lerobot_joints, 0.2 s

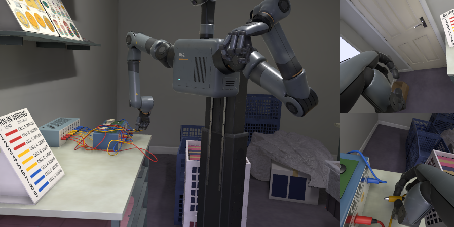R joints 31 111 -121 120 -157 45 44, -3 -571 865, 29 -27 -92, -85 -51 -12, 0, tips 15 34 108, 25 54 110, 6 45 63, -14 43 57. L joints -7 57 56 136 81 -99 13, 392 440 1297, 20 -2 -98, -97 11 -20, 10, tips 18 -28 107, 26 -65 109, 6 -44 75, -13 -40 67. Torso joints 769. Base. Camera 1235 1110 1307, -66 -74 -16, -75 66 4
{"right_j1.pos": 31.1, "right_j2.pos": 111.1, "right_j3.pos": -120.6, "right_j4.pos": 119.7, "right_j5.pos": -157.0, "right_j6.pos": 44.9, "right_j7.pos": 44.1, "right_grip.pos": 0, "right_thumb_x.pos": 15.1, "right_thumb_y.pos": 34.3, "right_thumb_z.pos": 107.9, "right_index_x.pos": 24.5, "right_index_y.pos": 54.1, "right_index_z.pos": 109.8, "right_middle_x.pos": 5.6, "right_middle_y.pos": 44.9, "right_middle_z.pos": 63.0, "right_ring_x.pos": -13.6, "right_ring_y.pos": 42.9, "right_ring_z.pos": 56.5, "left_j1.pos": -7.1, "left_j2.pos": 56.6, "left_j3.pos": 56.2, "left_j4.pos": 136.3, "left_j5.pos": 80.8, "left_j6.pos": -98.9, "left_j7.pos": 12.6, "left_grip.pos": 11, "left_thumb_x.pos": 17.6, "left_thumb_y.pos": -27.7, "left_thumb_z.pos": 107.3, "left_index_x.pos": 25.6, "left_index_y.pos": -64.8, "left_index_z.pos": 108.7, "left_middle_x.pos": 5.6, "left_middle_y.pos": -43.9, "left_middle_z.pos": 74.6, "left_ring_x.pos": -13.1, "left_ring_y.pos": -39.7, "left_ring_z.pos": 66.9, "t1.pos": 768.8, "forward.pos": 0.0, "left.pos": 0.0, "turn_left.pos": 0.0}

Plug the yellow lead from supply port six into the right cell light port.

{"right_j1.pos": 31.6, "right_j2.pos": 109.9, "right_j3.pos": -120.0, "right_j4.pos": 117.4, "right_j5.pos": -153.8, "right_j6.pos": 43.9, "right_j7.pos": 43.9, "right_grip.pos": 1, "right_thumb_x.pos": 17.9, "right_thumb_y.pos": 41.4, "right_thumb_z.pos": 104.5, "right_index_x.pos": 23.5, "right_index_y.pos": 47.0, "right_index_z.pos": 105.6, "right_middle_x.pos": 5.6, "right_middle_y.pos": 44.9, "right_middle_z.pos": 62.9, "right_ring_x.pos": -13.5, "right_ring_y.pos": 42.9, "right_ring_z.pos": 56.4, "left_j1.pos": -7.1, "left_j2.pos": 56.6, "left_j3.pos": 56.1, "left_j4.pos": 136.3, "left_j5.pos": 80.7, "left_j6.pos": -98.8, "left_j7.pos": 12.7, "left_grip.pos": 11, "left_thumb_x.pos": 17.3, "left_thumb_y.pos": -28.1, "left_thumb_z.pos": 106.7, "left_index_x.pos": 25.5, "left_index_y.pos": -65.3, "left_index_z.pos": 108.3, "left_middle_x.pos": 5.6, "left_middle_y.pos": -43.9, "left_middle_z.pos": 74.5, "left_ring_x.pos": -13.4, "left_ring_y.pos": -40.5, "left_ring_z.pos": 66.4, "t1.pos": 768.8, "forward.pos": 0.0, "left.pos": 0.0, "turn_left.pos": 0.0}
